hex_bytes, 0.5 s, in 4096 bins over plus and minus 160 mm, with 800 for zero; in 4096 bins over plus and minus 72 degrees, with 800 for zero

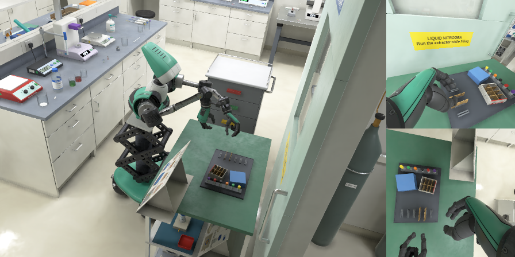R 209 1112 1599, 54 76 36, -56 64 -52, 20, tips 15 29 125, 24 64 125, 6 64 125, -10 41 66, -21 39 60. L 346 1226 1670, -22 76 -61, -94 0 34, 19, tips 15 -30 124, 24 -64 126, 6 -64 125, -10 -40 66, -21 -39 60. Base. Camera 1386, 5 58 81, 100 -9 0

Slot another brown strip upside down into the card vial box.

58553D63A9C681E863C9B8008008008008008008008008008008008008008008006677DAC2281F6837D3CAA800800800800800800800800800800800800800800800800800800
